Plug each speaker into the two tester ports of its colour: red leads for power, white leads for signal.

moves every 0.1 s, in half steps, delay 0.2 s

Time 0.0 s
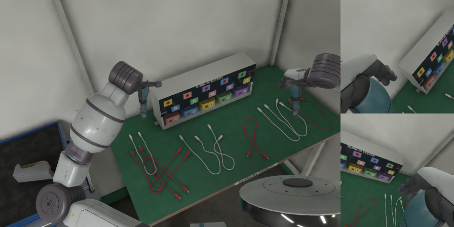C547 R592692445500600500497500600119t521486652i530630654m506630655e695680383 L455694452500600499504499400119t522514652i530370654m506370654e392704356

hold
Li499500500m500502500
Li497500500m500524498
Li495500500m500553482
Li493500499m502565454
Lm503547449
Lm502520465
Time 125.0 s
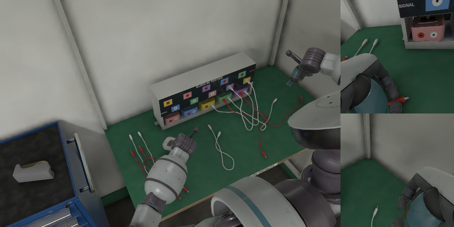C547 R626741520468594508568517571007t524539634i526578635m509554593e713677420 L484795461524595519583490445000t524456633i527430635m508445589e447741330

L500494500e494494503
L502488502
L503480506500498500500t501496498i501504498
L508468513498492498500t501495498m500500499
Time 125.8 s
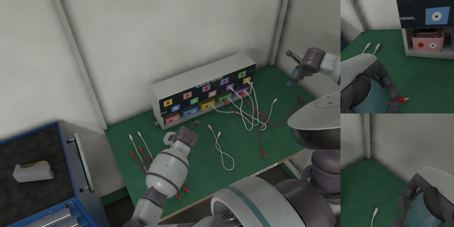C547 R626741520468594508569517571007t524539634i526578635m509554593e713677420 L485786465525595520586487451000t524455633i527431635m508445588e448740334

L536426560494452487500t501492497e568498604
L542432562494446483500i501508496m500500499e580500606
L541438564496442483500t502491496m500500499e582492604
L542454562498444484500i502509495e567476596
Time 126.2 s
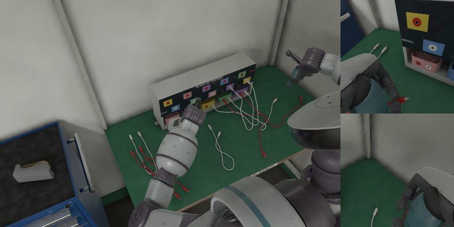C547 R626741520468594508569517571007t524539634i526578635m509554593e713677420 L492771476527593525595477480000t524455633i527431636m508445586e459740352

L538464560500446486500e546460587
L531486555502454488500t502490495i502510494m500500499e532460571
L528512544501462490500e527472552
L523534536501472492500t502489495i502511494m500500498e519482535
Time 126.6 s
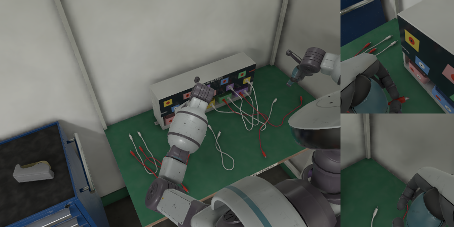C547 R626741520468594508569517571007t524539634i526578635m509554593e713677420 L500761490526590535592466518000t525454633i528431636m508445585e472736371

L516546529503480494500e524494519
L511564522503488496500t502488494i503512493e525510506
L510570516503492496500e526516500
L509564511500494498500t502487493i502513492m500499499
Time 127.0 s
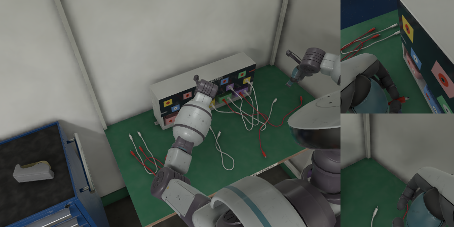C547 R626741520468594508569517571007t524539634i526578635m509554593e713677420 L504768497524588541586461534000t525454633i527431636m509445583e478732380

L505550511502496500500
L505536507502498500500t502486492i500514491m500500498
L504526503
L502510502t502486493m500500498
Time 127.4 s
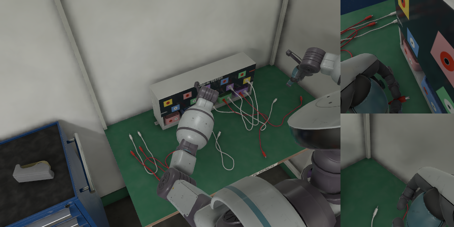C547 R626741520468594508569517571007t524539634i526578635m509554593e713677420 L506782500523588543583460538000t525454633i531431636m508444582e483734380

Lt502489495i502510494m500499498
Lt501493497i501508496m500499498
hold
hold
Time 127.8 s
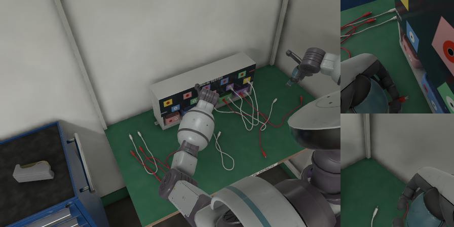C547 R626741520468594508568517571007t524539634i526578635m509554593e713677420 L507784500523587543583459538000t525454633i528431636m509444579e484735380

hold
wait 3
L495500509502496500500
L489500519504492501500
L486500528504488503500
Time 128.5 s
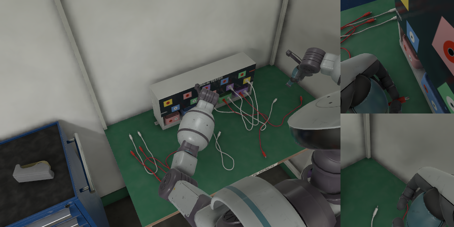C547 R626741520468594508568517571007t524539634i526578635m509554593e713677420 L506784501523587543583459538000t525455633i527431636m509444578e484735380

L485500532504488503500
L488500529t502492496i502509495
L489500521t501492496i501508495
L492500513
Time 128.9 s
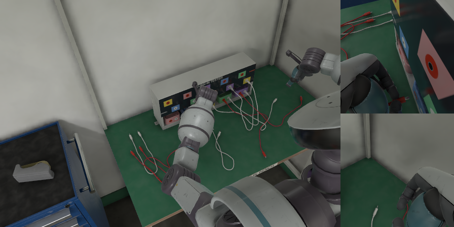C547 R626741520468594508569517571007t524539634i526578635m509554593e713677420 L503784507519586547580459543000t525455633i527431636m509444578e487733383

L495500509i502508495
L497500506e495492505
L499498506
Lt502491496i502510494
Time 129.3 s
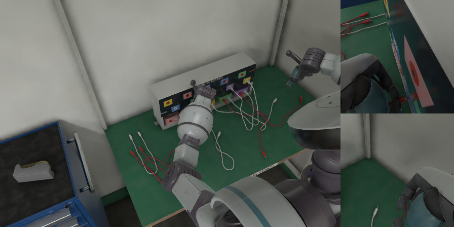C547 R626741519468594508568517571007t524539634i526578635m509554593e713677420 L502784509519586547580459543000t524454633i527431636m509444578e488731386

L497500504502500500500t503489495i502511493
L497500504t503488494i502513492
Lt503486493i502514491
Lt503484492i503516490
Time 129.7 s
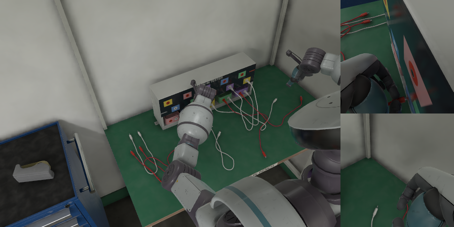C547 R626741520468594508568517571007t524539634i526578635m509554593e713677420 L502784510518586547580459543000t524454633i528431636m509444578e487731386

Li503516489
hold
hold
L497498504
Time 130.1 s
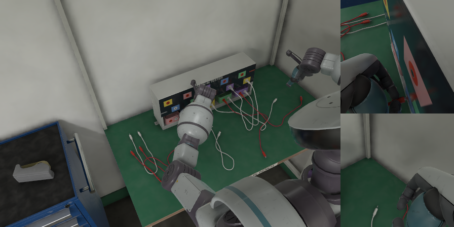C547 R626741520468594508568517571007t524539634i526578635m509554593e713677420 L502784510518586548581459543000t524454633i527431636m509444578e487731386

L497498506
hold
L495498509
L494498511
L494500513
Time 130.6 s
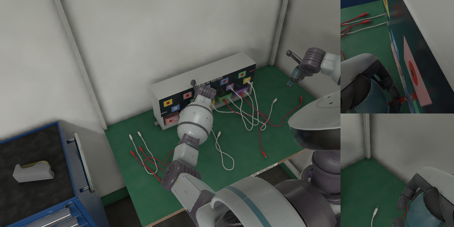C547 R626741519468594508568517571007t524539634i526578635m509554593e713677420 L502784510518586548580459543000t524454633i528431636m509444578e487731386

L494500513
L492498515
L492498517
Lt504484491i503516490
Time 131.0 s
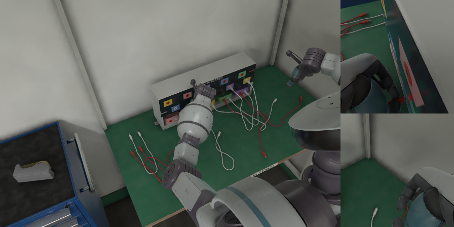C547 R626741519468594508568517571007t524539634i526578635m509554593e713677420 L501784511518586548580459543000t523454633i528431636m509444578e488730387

L495500509
hold
hold
L495500507
L494500511
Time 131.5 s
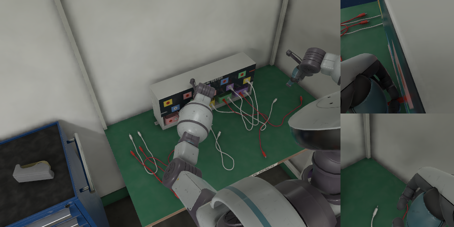C547 R626741519468594508568517571007t524539634i526578635m509554593e713677420 L501784512518586548580459543000t522454633i527431636m509444578e488729388

L492500513
hold
hold
hold
Lt502492496i502509495
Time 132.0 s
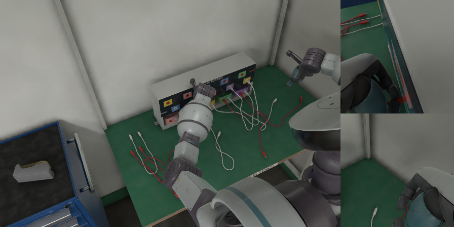C547 R627741519468594508568517571007t524539634i526578635m509554593e713677420 L501784512518586548580459543000t522453633i527430636m509444578e489729388

L492500511t501500500i500501500
L495500507t500501500i500499500
L497502504t501501500
L500504498498500500500t501501500i500499500
R498500500 L503500494t501502500i500498500
R490498497500502500500 L501496492t500506501i499494500m500500501
